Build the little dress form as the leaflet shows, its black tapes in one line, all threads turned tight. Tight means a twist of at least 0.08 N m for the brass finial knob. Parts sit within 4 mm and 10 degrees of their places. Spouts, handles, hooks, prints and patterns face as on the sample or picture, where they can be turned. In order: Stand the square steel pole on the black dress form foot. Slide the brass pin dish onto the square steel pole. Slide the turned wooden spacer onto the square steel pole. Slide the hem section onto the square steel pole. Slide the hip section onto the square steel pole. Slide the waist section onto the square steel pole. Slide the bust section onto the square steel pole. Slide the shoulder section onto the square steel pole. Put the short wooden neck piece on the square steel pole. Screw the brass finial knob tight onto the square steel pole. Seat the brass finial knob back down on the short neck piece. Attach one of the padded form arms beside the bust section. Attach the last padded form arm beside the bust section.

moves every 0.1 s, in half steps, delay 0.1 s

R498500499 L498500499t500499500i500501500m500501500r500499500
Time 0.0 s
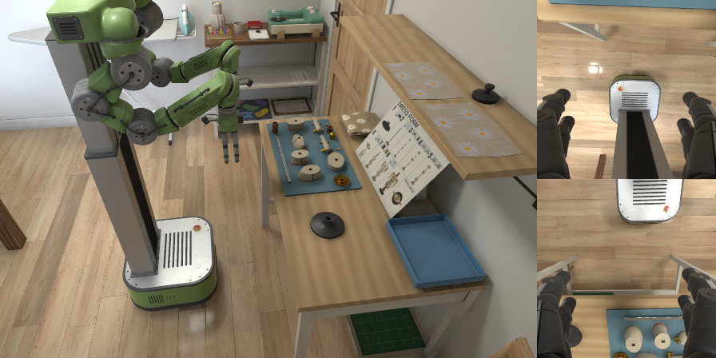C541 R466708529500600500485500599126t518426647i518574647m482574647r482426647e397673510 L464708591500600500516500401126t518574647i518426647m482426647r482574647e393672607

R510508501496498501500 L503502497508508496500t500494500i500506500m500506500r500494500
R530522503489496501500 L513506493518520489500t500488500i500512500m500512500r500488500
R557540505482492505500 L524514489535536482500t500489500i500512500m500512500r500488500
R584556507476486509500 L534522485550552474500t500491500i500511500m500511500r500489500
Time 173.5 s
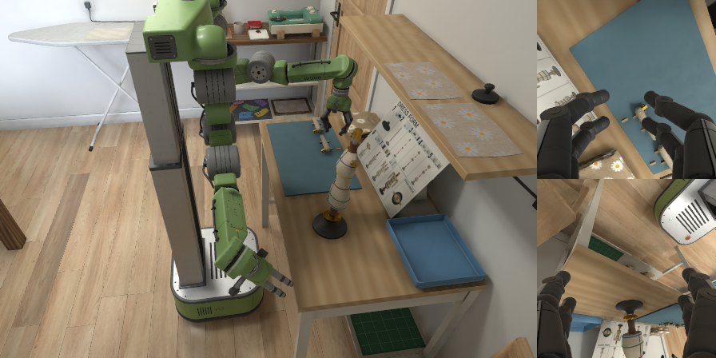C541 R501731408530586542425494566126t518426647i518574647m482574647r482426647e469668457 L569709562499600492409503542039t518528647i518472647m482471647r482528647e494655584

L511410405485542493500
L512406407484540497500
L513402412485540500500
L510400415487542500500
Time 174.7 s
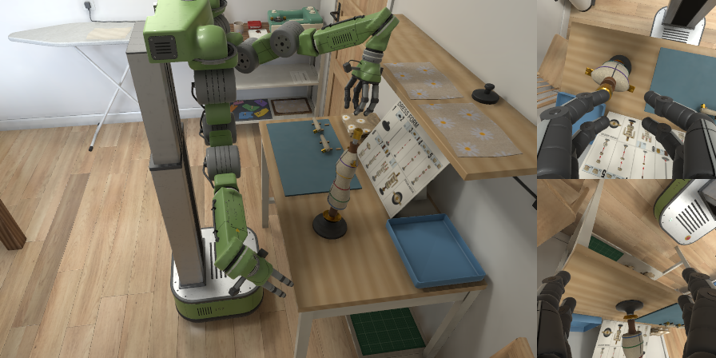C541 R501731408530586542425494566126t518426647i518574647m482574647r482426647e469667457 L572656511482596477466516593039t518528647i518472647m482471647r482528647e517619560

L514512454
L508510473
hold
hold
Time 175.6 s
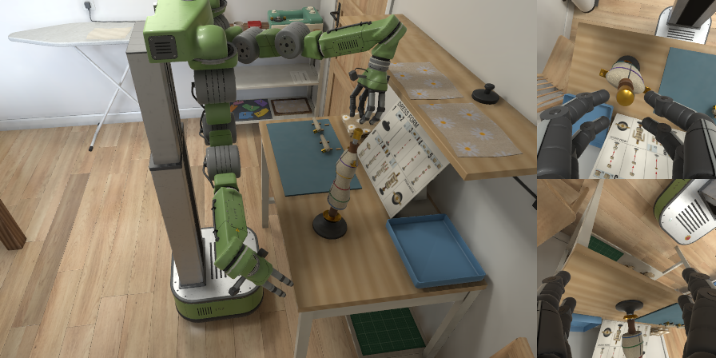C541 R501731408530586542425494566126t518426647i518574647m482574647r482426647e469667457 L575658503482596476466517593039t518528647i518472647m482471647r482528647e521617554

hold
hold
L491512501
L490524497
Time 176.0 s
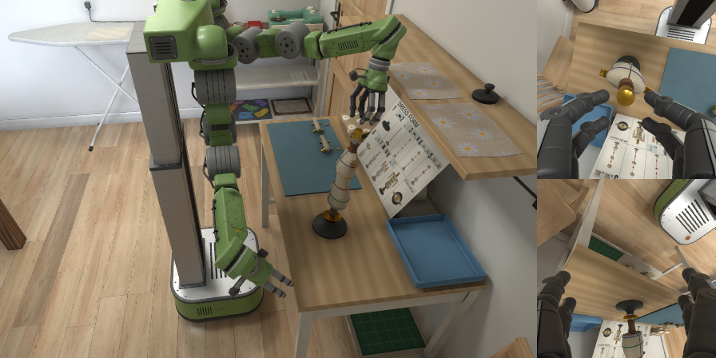C541 R501731408530586542425494566126t518426647i518574647m482574647r482426647e469667457 L575658502482596476466517593039t518528647i518472647m482471647r482528647e521617554

L489530494
L491526495499500497500
L491524495
L490522497
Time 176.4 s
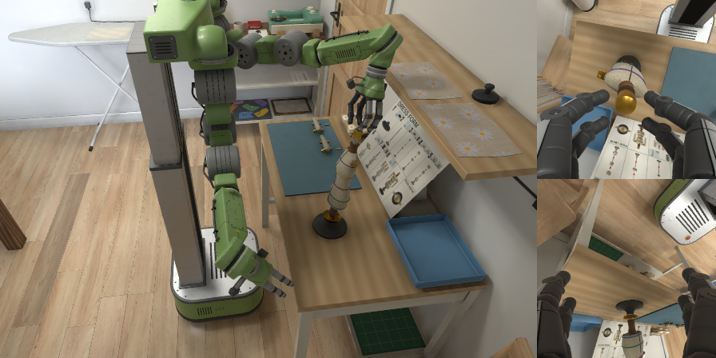C541 R501731408530586542425494566126t518426647i518574647m482574647r482426647e469667457 L574664501483596476467517593039t518528647i518472647m482471647r482528647e520624553

L490522497
L492522500
L494512500
hold
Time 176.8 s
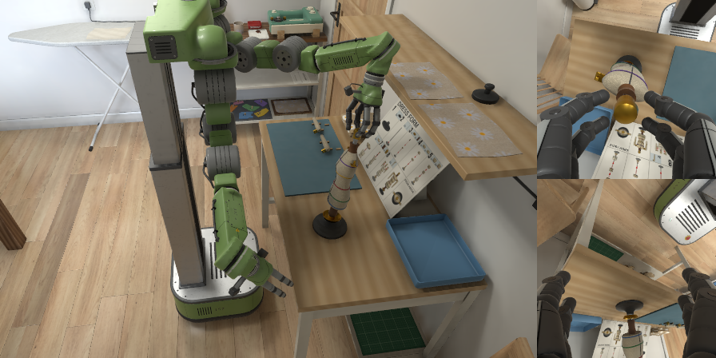C541 R501731408530586542425494566126t518426647i518574647m482574647r482426647e469667457 L573669500483596476467517593039t518528647i518472647m482471647r482528647e519629552

L495498503
hold
Lt500495500i500506500m500506500r500495500
hold
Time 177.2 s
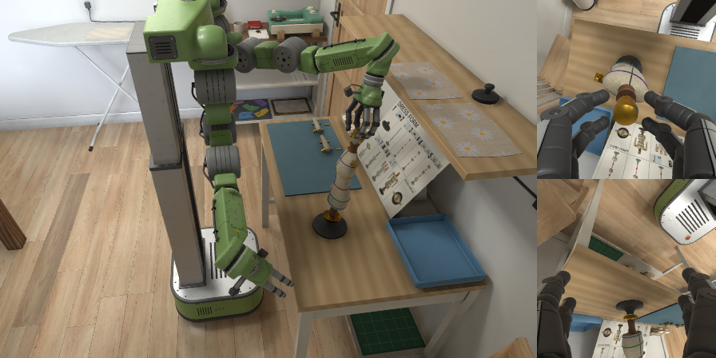C541 R501731408530586542425494566126t518426647i518574647m482574647r482426647e469667457 L573669500483596476467517593039t518528647i518472647m482471647r482528647e519629552

Lt500495500m500506500r500495500
Lt500495500i500506500m500506500r500494500
Lt500495500i500506500m500506500r500495500
Lt500495500i500506500m500506500r500494500
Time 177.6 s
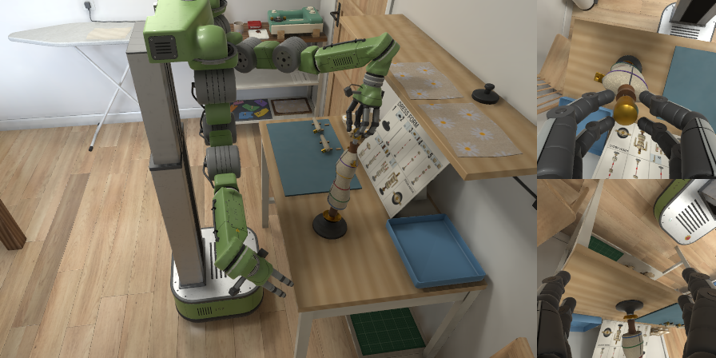C541 R501731408530586542425494566126t518426647i518574647m482574647r482426647e469667457 L573669500483596476467517593025t518521647i518479647m482479647r482521647e519629552

Lt500495500i500506500m500506500r500494500
Lt500495500i500506500m500506500r500494500
Lt500495500i500506500m500506500r500494500
Lt500495500i500506500m500501499r500494500
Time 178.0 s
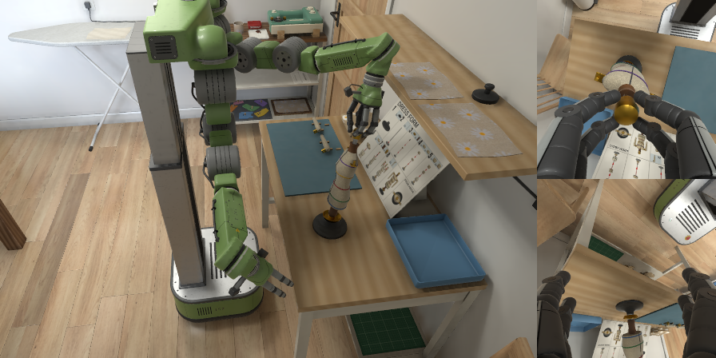C541 R501731408530586542425494566126t518426647i518574647m482574647r482426647e469667457 L573669500483596476467517593012t518515647i518486647m482485647r482515647e519629552

Lt500495500i500503499m500500499r500499499
Lt500497499i500505498m500507498r500495498
Lt500493496i500513494m500516494r500488494
Lt500489494i500520490m500522490r500480491
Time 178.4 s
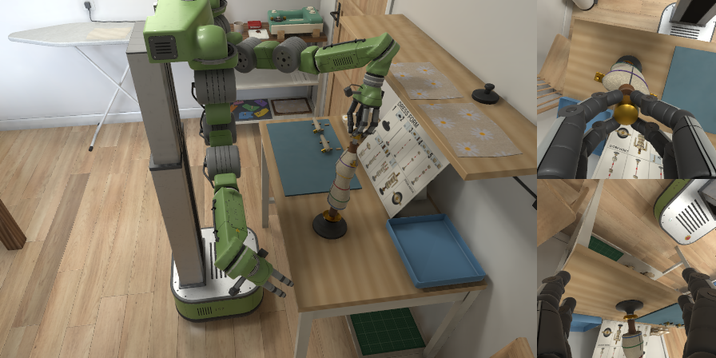C541 R501731408530586542425494566126t518426647i518574647m482574647r482426647e469667457 L573669500483596476467517593006t518511647i518488647m482487647r482513647e519629552

Lt500488494i500520490m500521490r500479490
Lm500518492
Lm500517492r500482491
hold
L496492505500500500500
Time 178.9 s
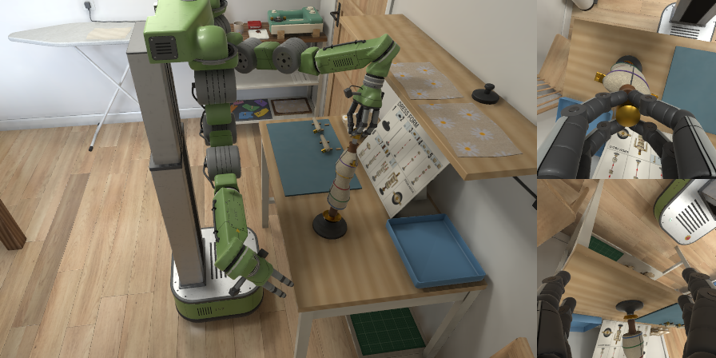C541 R501731408530586542425494566126t518426647i518574647m482574647r482426647e469667457 L573670499483596476467517593000t519509645i518493645m482492645r482510646e519630552

hold
hold
hold
L490490499503500499500
L486488491506500495500
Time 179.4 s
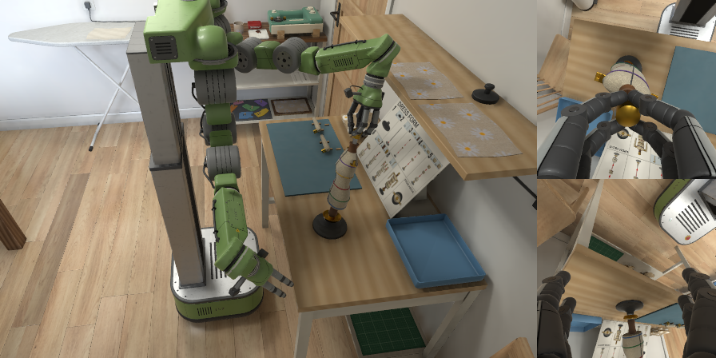C541 R501731408530586542425494566126t518426647i518574647m482574647r482426647e469667457 L573670499483596476467517593000t519509645i518493645m482492645r482510646e519629552

L478484483506500494500
L474484477509500492500
L470484474511500493500
L468486469511500491500
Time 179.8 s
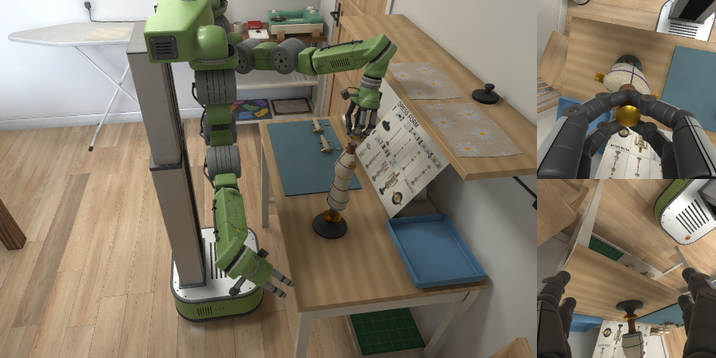C541 R501731408530586542425494566126t518426647i518574647m482574647r482426647e469667457 L571668495486597481467514593000t519508645i518494644m482493645r482509645e516628549

L468490467511500491500
L470490468513500492500
L470492468513500492500
L468494467511500491500
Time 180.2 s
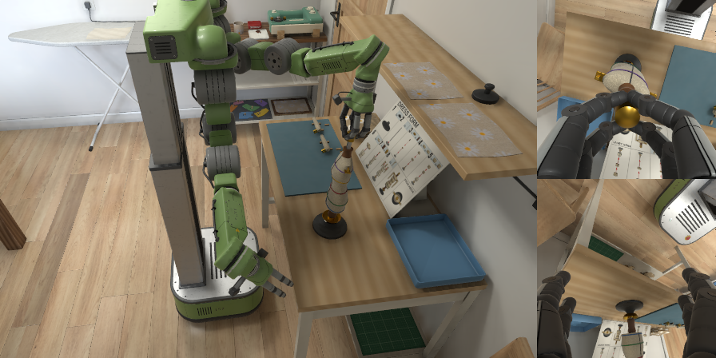C541 R501731408530586542425494566126t518426647i518574647m482574647r482426647e469667457 L565666488492599489468508594000t519507644i518494644m482495644r482508645e512626542

L469496471509500492500
L472496475509500492500
L477498480508500494500
L482498484506500495500
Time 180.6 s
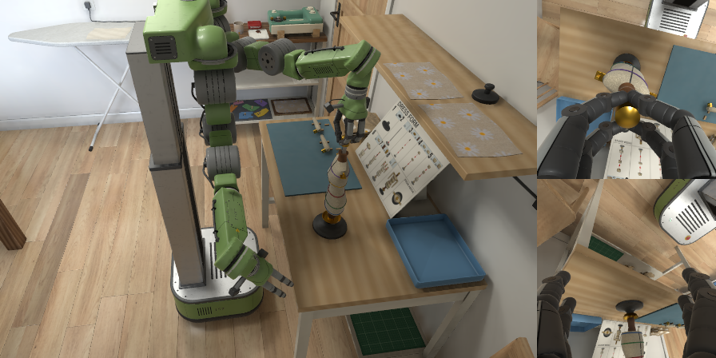C541 R501731408530586542425494566126t518426647i518574647m482574647r482426647e469667457 L560665482498600497468502595000t520507644i518495644m482495644r482508645e508624536

L488498492503500497500
hold
hold
hold
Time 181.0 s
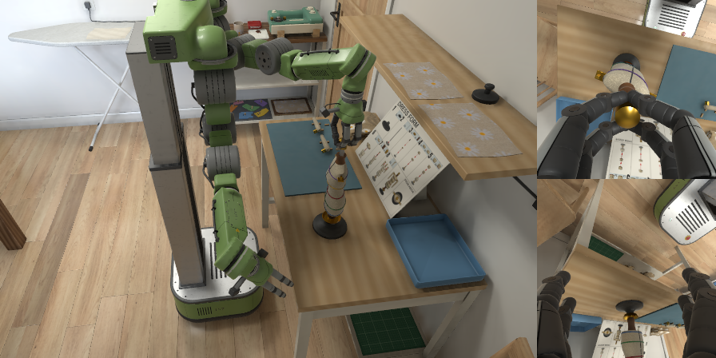C541 R501731408530586542425494566126t518426647i518574647m482574647r482426647e469667457 L558666479500600500468500595000t520507644i518495644m482495644r482508644e506622533

hold
L497500503
L497502503
L497506503
L497508503
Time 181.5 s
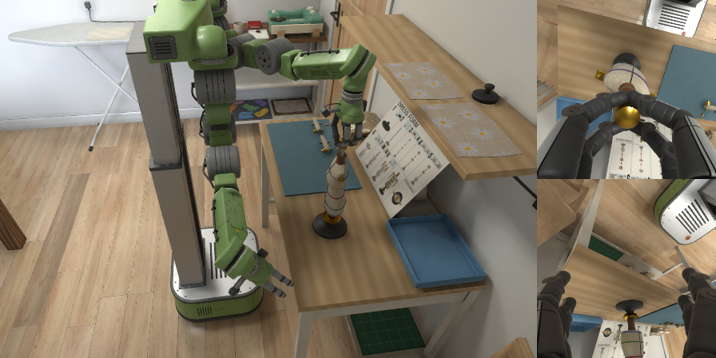C541 R501731408530586542425494566126t518426647i518574647m482574647r482426647e469667457 L558666479500600500468500595000t520507644i518495644m482495644r482507644e506622533

L497508503
L496506505
hold
hold
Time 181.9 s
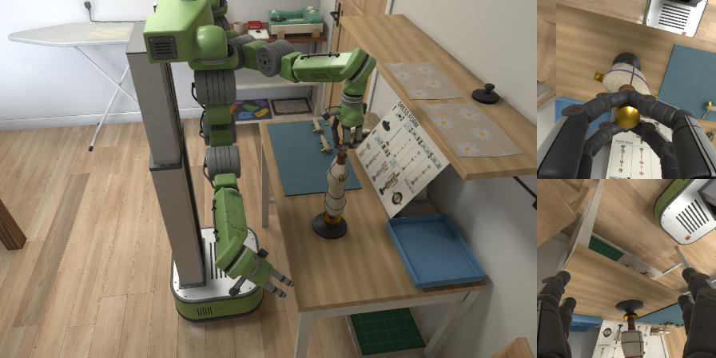C541 R501731408530586542425494566126t518426647i518574647m482574647r482426647e469667457 L559668479500600500468500595000t520507644i518495644m482495644r482507644e506623533

hold
hold
hold
L494494505
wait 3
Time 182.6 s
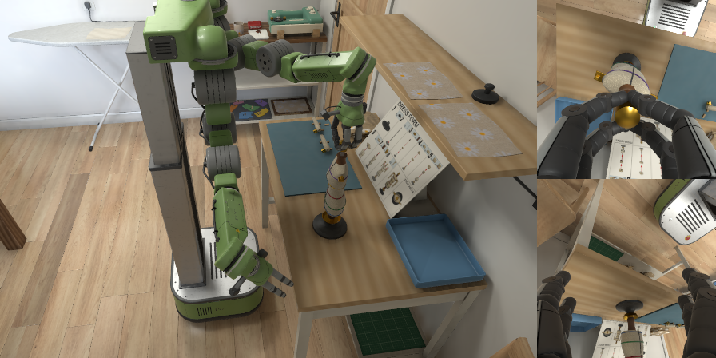C541 R501731408530586542425494566126t518426647i518574647m482574647r482426647e469667457 L559668479500600500468500595000t520507644i518495644m482495644r482507644e506623533

L494502505
L494508505
L494510505
L494508505
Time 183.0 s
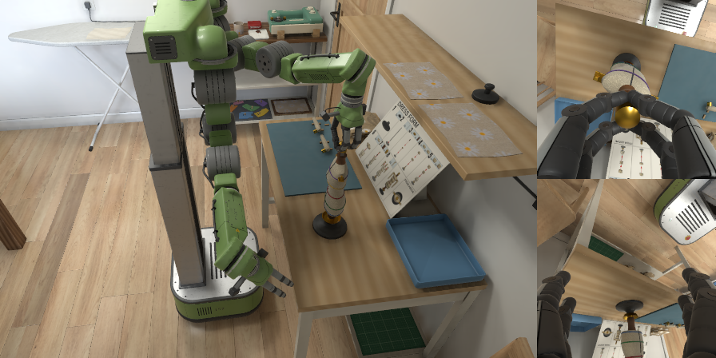C541 R501731408530586542425494566126t518426647i518574647m482574647r482426647e469667457 L558669479500600500468500595000t520507644i518495644m482495644r482507644e506624533

L494508505
L494510505
L495508503
L495508503
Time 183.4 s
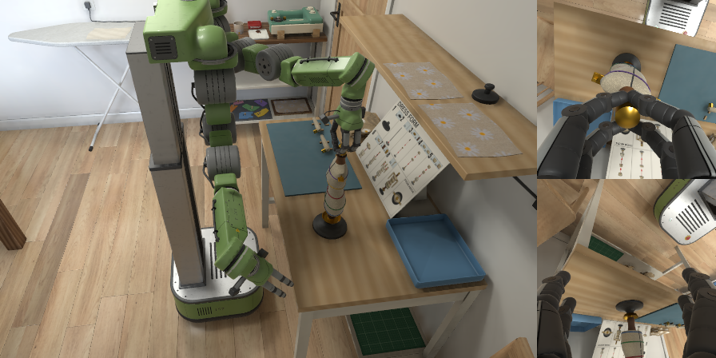C541 R501731408530586542425494566126t518426647i518574647m482574647r482426647e469667457 L558671479500600500468500595000t520507644i518495644m482495644r482507644e506627533

hold
L496500505
hold
hold
hold
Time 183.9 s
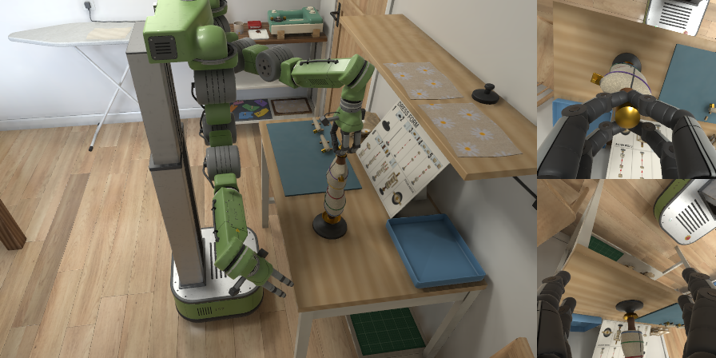C541 R501731408530586542425494566126t518426647i518574647m482574647r482426647e469667457 L559673479500600500468500595000t520507644i518495644m482495644r482507644e506628533

hold
L494498505500518500500
L494498505500536500500
L494498505500542500500
L495498503501540498500
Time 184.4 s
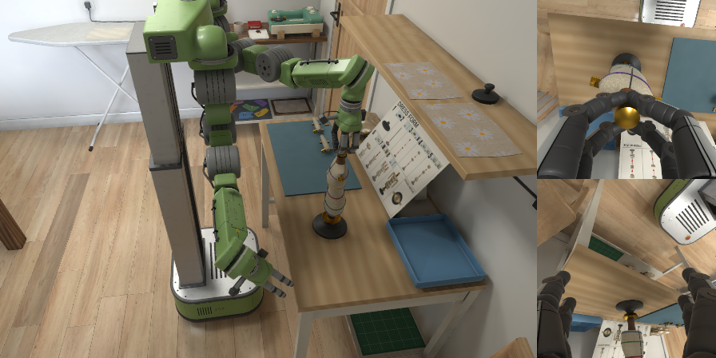C541 R501731408530586542425494566126t518426647i518574647m482574647r482426647e469667457 L558673479500600500484500599000t519506644i518495644m482496644r482508644e506628533

L495496503499526497500t499492497i500515493m500513494r500484493
hold
L494496505500502500500
Lt500500502i500500502m500499503r500499502
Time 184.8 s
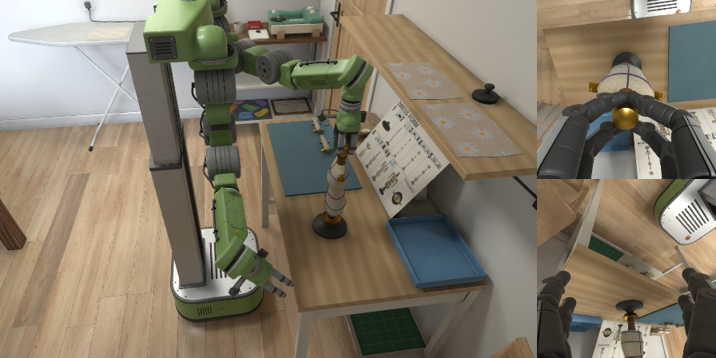C541 R501731408530586542425494566126t518426647i518574647m482574647r482426647e469667457 L558673479501600500499500600000t519506645i518495644m482496644r482507645e506630533

Lt500499502r500498502
L494498505t500506501i500493501m500491502r500506501
Lt500511500i500488500m500483500r500514500
Lt500516500i500485500m500479500r500517500
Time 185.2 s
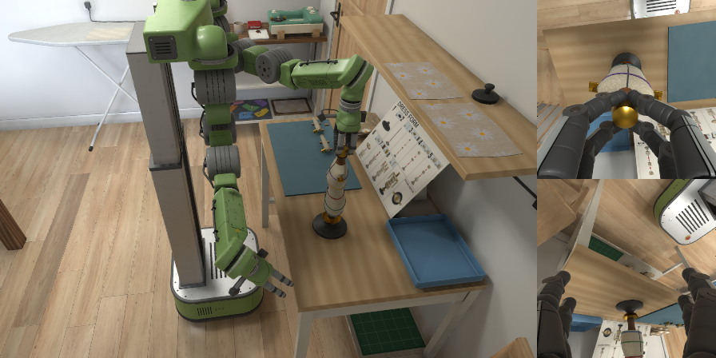C541 R501731408530586542425494566126t518426647i518574647m482574647r482426647e469667457 L558673479501600500499500600001t519509647i518491646m482492647r482509646e506629533

Lt500510500m500487500r500511500
Li500494500m500496500r500504500
hold
Lt500499500m500502500
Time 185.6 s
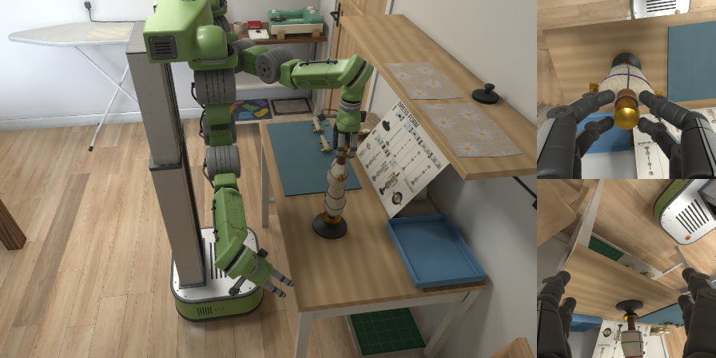C541 R501731408530586542425494566126t518426647i518574647m482574647r482426647e469667457 L558673479501600500499500600027t519522647i518479646m482478647r482521646e506629533

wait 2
L497492503500476500500
L497488503500454500500i500501500
L497484503500444500500
L495486503498446499500t500497500i500502500m500503500r500498500
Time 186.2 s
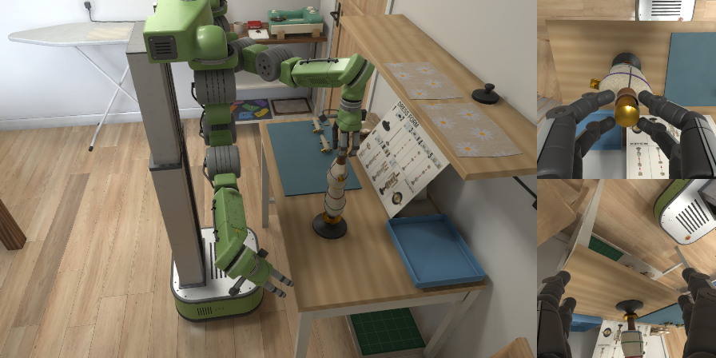C541 R501731408530586542425494566126t518426647i518574647m482574647r482426647e469667457 L559672479500600500483500599026t519521647i518479646m482479647r482521646e506627533

L495490503498466499500t500495500i500504500m500505500r500495500
Li500504500
L496498505500498500500t500495500i500504500m500505500r500495500
Lt500495500i500504500m500505500r500495500
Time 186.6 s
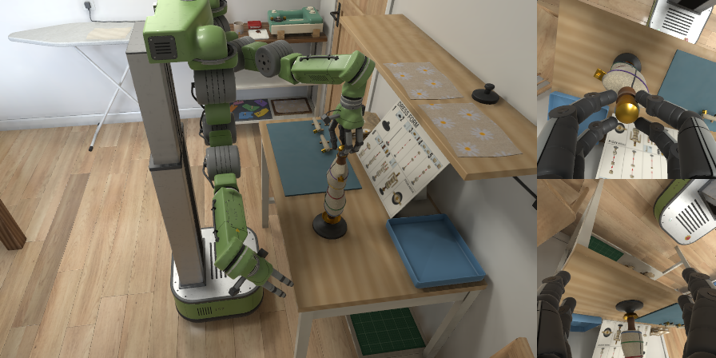C541 R501731408530586542425494566126t518426647i518574647m482574647r482426647e469667457 L558670479500600500459500591018t519517647i518482646m482483647r482518646e506624534

Lt500495500i500504500m500505500r500495500
Lt500495500i500504500m500505500r500495500
Lt499500500i500504500m500501500r500495500
Lt500501500i500504500r500500499
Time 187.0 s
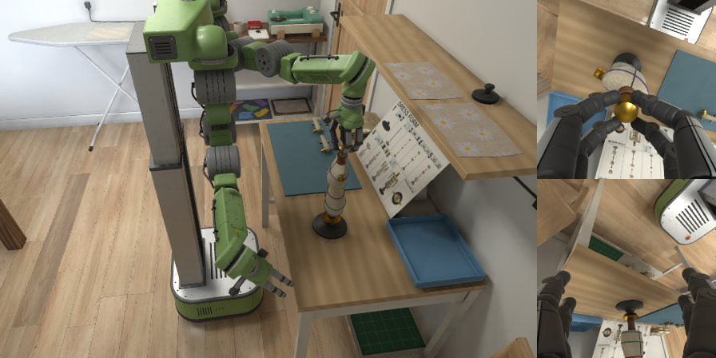C541 R501731408530586542425494566126t518426647i518574647m482574647r482426647e469667457 L559670479500600500458500591009t519512647i518486646m482487647r482513647e506624534

Li500505500m500500499r500501499
Li500505500r500501500
Li500505500
Li500506499
Lt500497499i500504498m500503499r500496499
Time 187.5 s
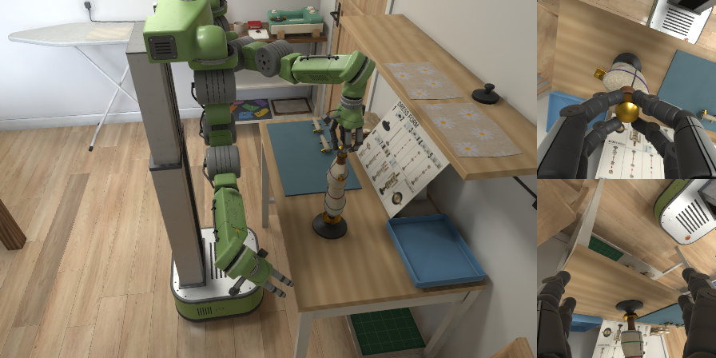C541 R501731408530586542425494566126t518426647i518574647m482574647r482426647e469667457 L559670479500600500459500591006t519513647i518490647m482487646r482514647e506624534

Lt500491496i500511494m500510496r500488495
Lt500486494i500518491m500517493r500481492
L495498503500504500500
L495498503500522500500t499494498i500513495m500510496r500487495
L495498503500540500500t499494498i500514494m500510496r500486494
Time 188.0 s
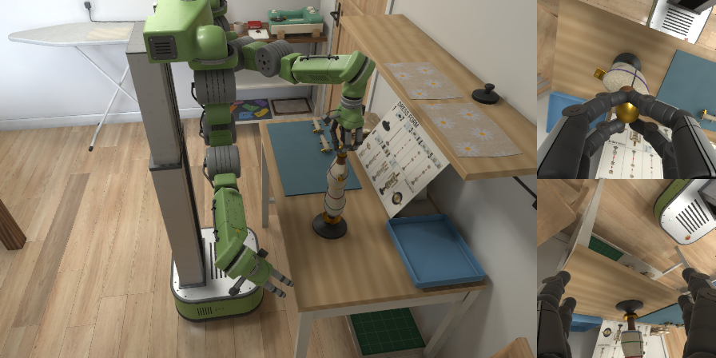C541 R501731408530586542425494566126t518426647i518574647m482574647r482426647e469667457 L559670479500600500459500591000t519506644i518494646m482492645r482511646e506624534

L496498505500550500500t499493497i500516492m500512495r500484493
L496500505500550500500t499492496i500519491m500513494r500481492
L496500505500532500500t498491496i500520490m500513494r500481492
L494498505r500481491
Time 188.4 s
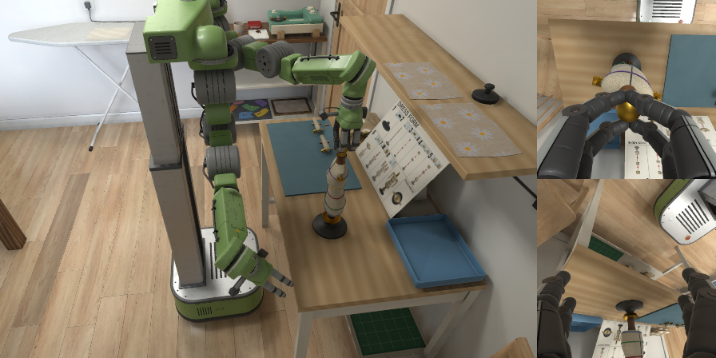C541 R501731408530586542425494566126t518426647i518574647m482574647r482426647e469667457 L559670479500600500490500600000t520504644i518493646m482497643r482510646e506625533

Li500521490e499514497
L494498505499502497500
hold
hold
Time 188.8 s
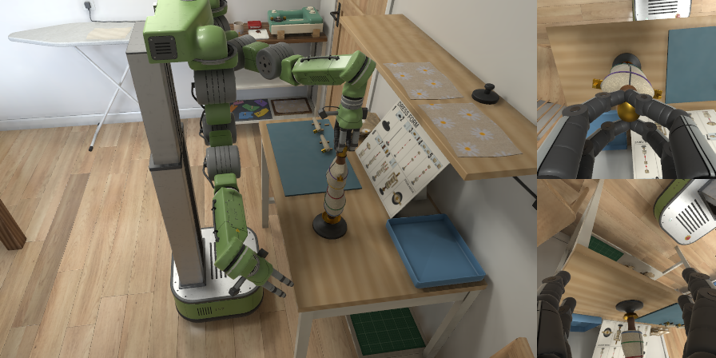C541 R501731408530586542425494566126t518426647i518574647m482574647r482426647e469667457 L559670479500600500495500600000t521504644i518493646m482498644r482509646e506626533

Lt499492496
Lt499499498i500513494m500503497r500489495
Lt499512501i500496498m500489501r500504499
Lt498520502i500484500m500479503r500514501
Lt498521503i500481501m500477504r500516501
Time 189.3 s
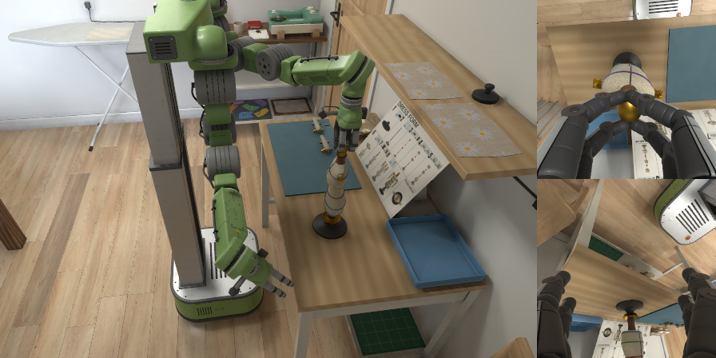C541 R501731408530586542425494566126t518426647i518574647m482574647r482426647e469667457 L559670479501600500495500600000t521508644i518492645m482494643r482512645e506627533

Lt498520503r500514501
Lt498516502i500493501m500493501r500508500
Lt499505501i500498500r500503500
Lt500497500r500498500
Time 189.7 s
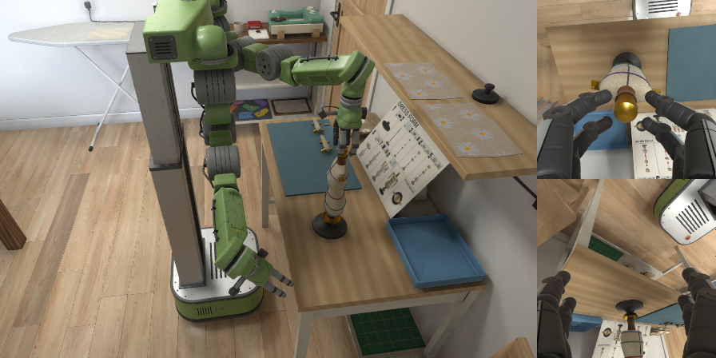C541 R501731408530586542425494566126t518426647i518574647m482574647r482426647e469667457 L559670479501600500496500600039t518530647i518475647m482475647r482528647e506627533

hold
Lt500496500r500497500
Lt500498500
hold
L494496505
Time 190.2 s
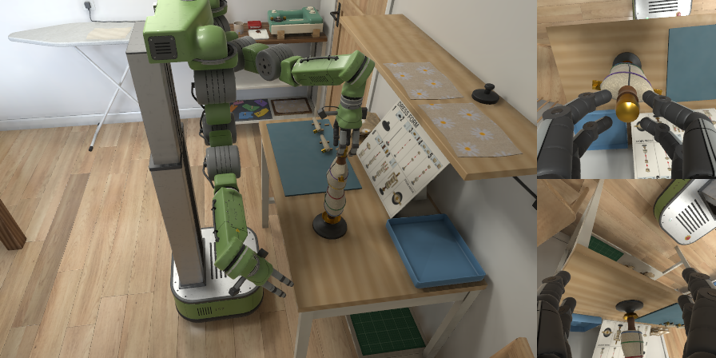C541 R501731408530586542425494566126t518426647i518574647m482574647r482426647e469667457 L559670479501600500496500600034t518525647i518475647m482475647r482525647e506627533

L494474505
L496450505
L502432513502496501500
L510438528504490501500
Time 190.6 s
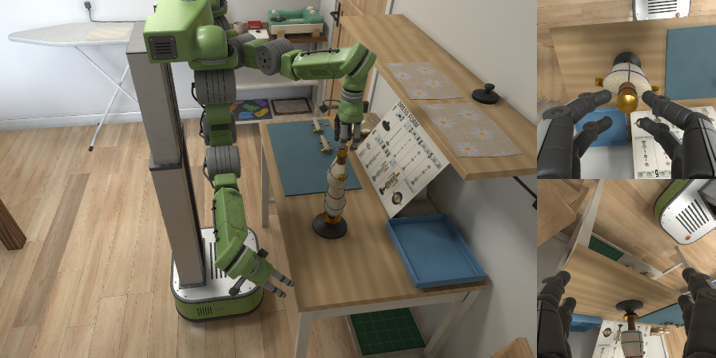C541 R501731408530586542425494566126t518426647i518574647m482574647r482426647e469667457 L559663479501600500496500600034t518525647i518475647m482475647r482525647e506622533

L528476557506478502500
L543528583508468500500
L547564597509464499500
L541574597509462499500
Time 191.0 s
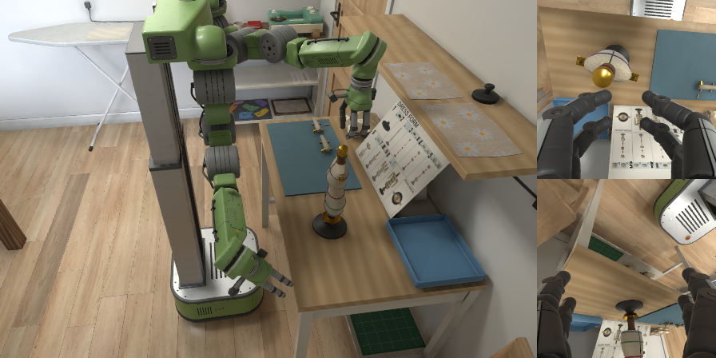C541 R501731408530586542425494566126t518426647i518574647m482574647r482426647e469668457 L566662491499600505478495597034t518525647i518475647m482475647r482525647e509614538

L529580595509462497500
L519584592509462497500
L509586591510464495500
L505586592510464495500
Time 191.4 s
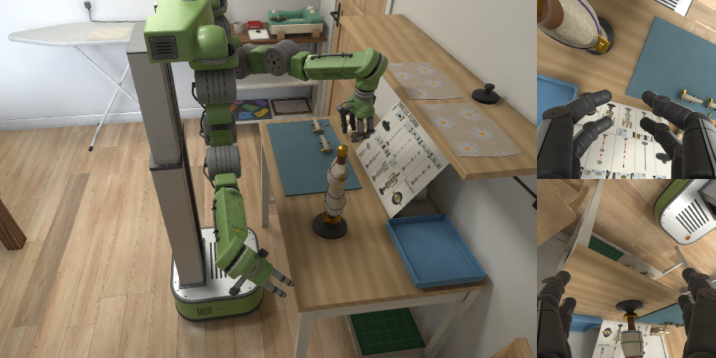C541 R501731408530586542425494566126t518426647i518574647m482574647r482426647e469667457 L573680511499599511452490587034t518525647i518475647m482475647r482525647e512629547

L498588594510464495500
L495586597509464497500
L494582599507464498500
L494578601507464498500
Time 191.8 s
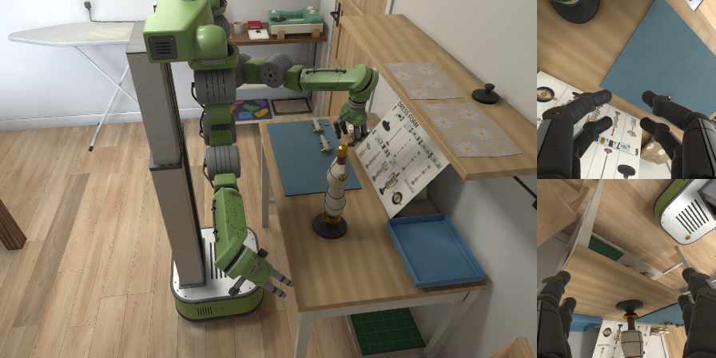C541 R501731408530586542425494566126t518426647i518574647m482574647r482426647e469667457 L573698531498599517431487571034t518525647i518475647m482475647r482525647e509645557

L490574604506462500500
L490572606504462501500
L493568609501462503500
L496564612500462506500
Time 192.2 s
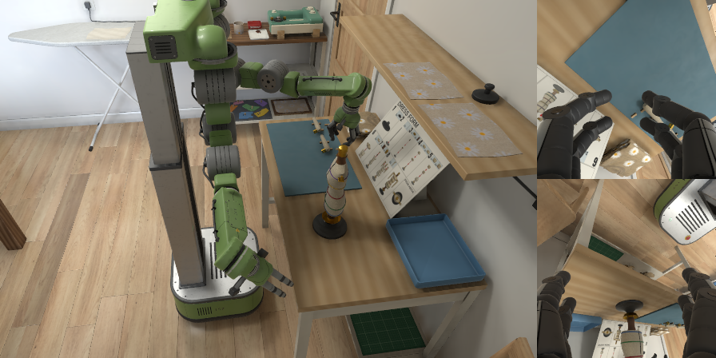C541 R501731408530586542425494566126t518426647i518574647m482574647r482426647e469667457 L572714552493598519414485549034t518525647i518475647m482475647r482525647e505657569

L499560615497460510500
L501556618494460513500
L503550618491458514500
L502546620489456513500
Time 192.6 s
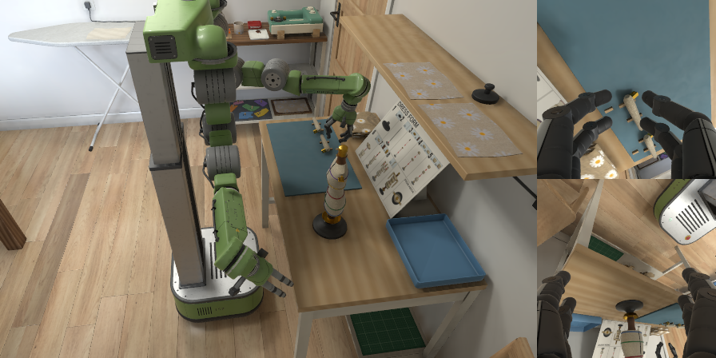C541 R501731408530586542425494566126t518426647i518574647m482574647r482426647e469668457 L572726576481597512405478523034t518525647i518475647m482475647r482525647e508661581

L501540618486458512500
L499534609486460510500
L498524585489468507500
L497516562495478503500
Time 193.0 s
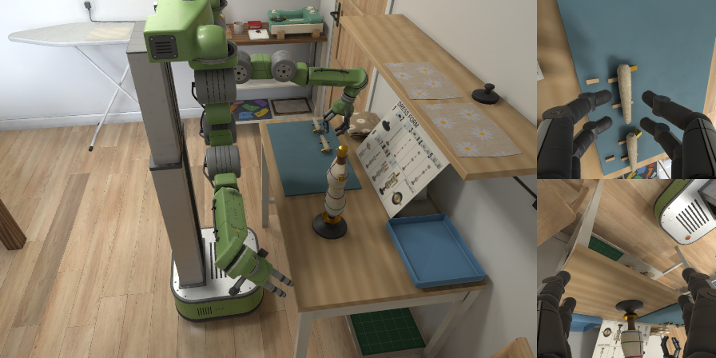C541 R501731408530586542425494566126t518426647i518574647m482574647r482426647e469667457 L573735599470595495405470496034t518525647i518475647m482475647r482525647e515660596

L496508532497488501500
Le492542506
Le490542499
Le488544498
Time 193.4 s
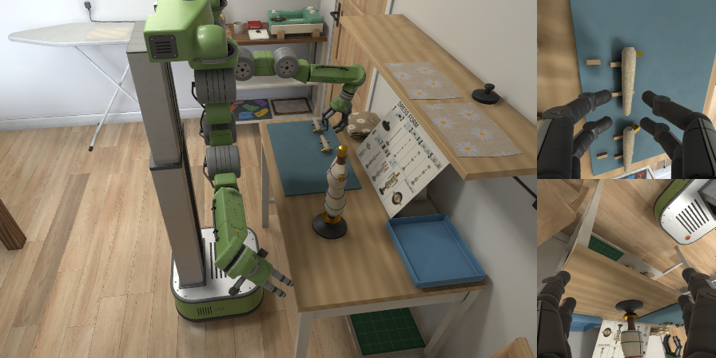C541 R501731408530586542425494566126t518426647i518574647m482574647r482426647e469667457 L573737605469595491406468489034t518525647i518475647m482475647r482525647e517659602

hold
hold
L499500502
L500500500
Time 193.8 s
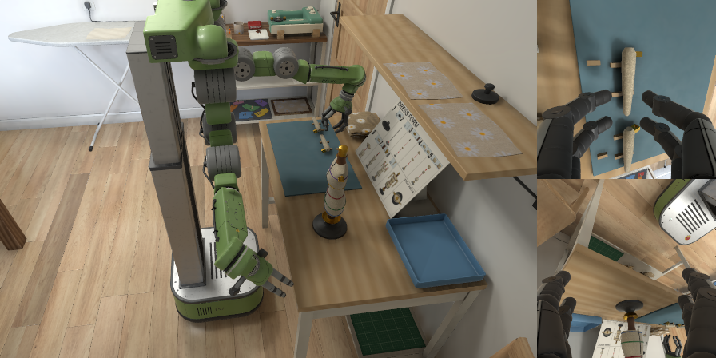C541 R501731408530586542425494566126t518426647i518574647m482574647r482426647e469667457 L573737605469595491406469489034t518525647i518475647m482475647r482525647e517659602

hold
hold
hold
L485520500501502498500
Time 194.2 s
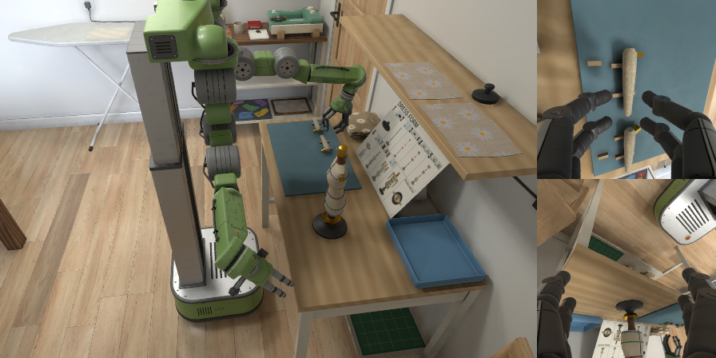C541 R501731408530586542425494566126t518426647i518574647m482574647r482426647e469668457 L573737604469595491406469489034t518525647i518475647m482475647r482525647e517659602

L476542497501502496500
L472560495
L476560497
L480554498
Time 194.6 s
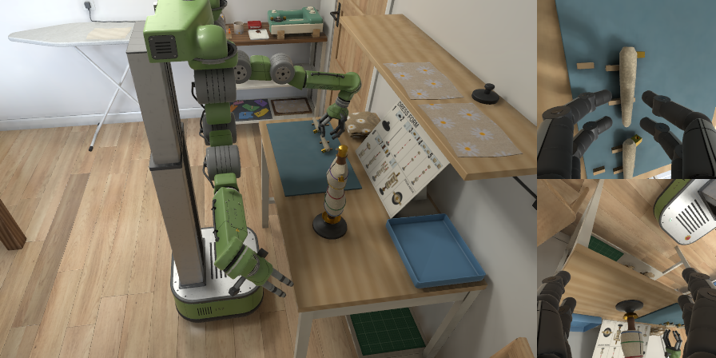C541 R501731408530586542425494566126t518426647i518574647m482574647r482426647e469667457 L569746604471595492405470490034t518525647i518475647m482475647r482525647e514665601

L486538498
L492520500
hold
hold
